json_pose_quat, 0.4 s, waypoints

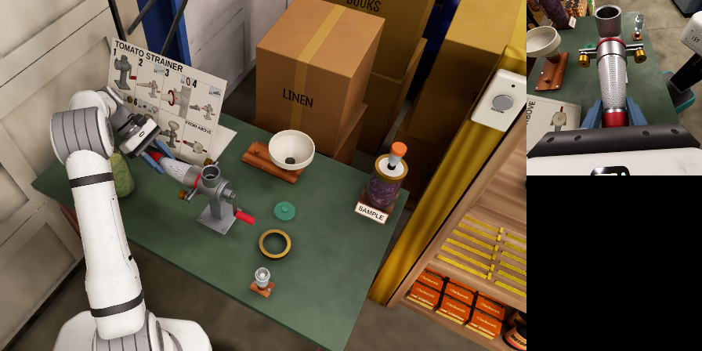R 579 68 148, -28 -65 -71, -92 40 0, 42. Camera -137 -260 1111, 59 4 -81, 9 -100 2
{"arm": {"position": [0.579, 0.068, 0.148], "rotation": [0.319, 0.509, -0.772, 0.208], "gripper": 0.042}}

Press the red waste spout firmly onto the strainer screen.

{"arm": {"position": [0.578, 0.069, 0.149], "rotation": [0.321, 0.508, -0.771, 0.209], "gripper": 0.028}}
